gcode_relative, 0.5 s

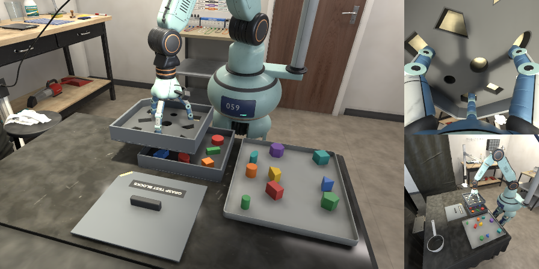R 369 -181 865, 1 0 -100, 53 -85 1, 136, tips 0 -77 147, 67 38 147, -64 37 147. Base. Camera 1091 143 1280, -83 -23 -51, -29 96 3

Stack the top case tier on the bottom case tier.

G91 G1 X-1.6 Y73.4 Z-14.2 A-0.2 B-0.3 C0.3 S121.7
